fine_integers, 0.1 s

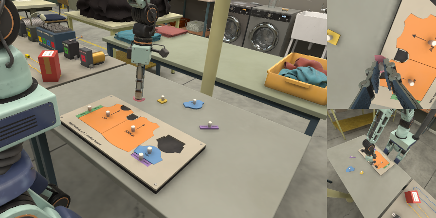R 469 10 77, -10 -2 -100, -80 -59 9, 12. Base. Camera -113 -548 498, 68 51 -52, 63 -77 7
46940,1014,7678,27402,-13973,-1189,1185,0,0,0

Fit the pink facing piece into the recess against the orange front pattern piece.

46008,2172,7578,26151,-16190,-1521,0,-2,17,1
